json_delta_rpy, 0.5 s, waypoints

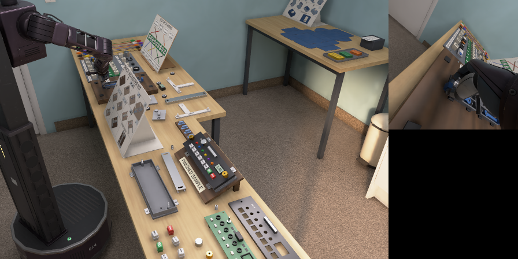R 507 110 814, 7 1 -100, 57 82 5, 4, tips 10 27 104, 15 49 105, 6 37 54, -8 33 49, -17 32 45. Base. Camera -618 -1418 1707, 66 51 -55, 61 -80 0

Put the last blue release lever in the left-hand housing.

{"arm": {"position": {"x": -0.2, "y": -0.1, "z": -0.4}, "grip": 0.13, "thumb": {"thumb_x": 0.6, "thumb_y": -5.1, "thumb_z": 0.0}, "index": {"index_x": 0.3, "index_y": 4.6, "index_z": 0.3}, "middle": {"middle_x": 0.0, "middle_y": 0.0, "middle_z": 0.3}, "ring": {"ring_x": -0.1, "ring_y": 0.1, "ring_z": -0.4}, "little": {"little_x": 0.5, "little_y": -0.1, "little_z": 0.2}}, "base": {"forward": -0.3, "left": 1.0, "turn_left": 0.0}}
